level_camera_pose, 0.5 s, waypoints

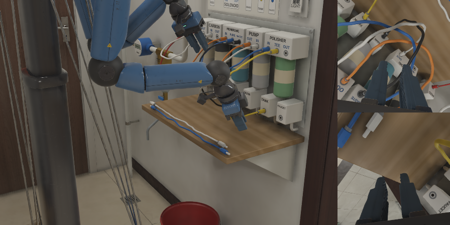R 227 498 1257, 41 84 34, 7 -41 91, 22. L 107 284 1442, 48 84 24, -82 33 47, 22. Base. Camera 590, -1 34 94, 100 2 0
R557624564541584534507459591022 L527571610548584524418533547022 B500500500

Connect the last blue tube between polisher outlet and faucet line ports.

R538633555543590492553481582022 L495601630520588544402521504022
